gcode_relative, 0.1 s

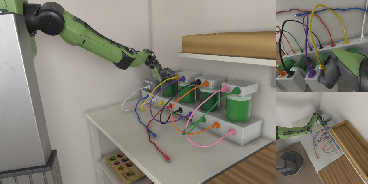R 318 -741 236, -50 -86 -12, 10 8 -99, 2, tips 18 35 106, 19 59 108, 6 45 63, -10 43 55. Base. Camera -797 -334 508, 95 -16 -28, -18 -98 -6

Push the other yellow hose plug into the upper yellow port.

G91 G1 X1.0 Y-2.9 Z-0.6 A0.2 B-0.6 C0.0 S0.0
M100 (thumb) 0.0 1.0 -1.0
M100 (index) 0.2 -1.0 -1.0
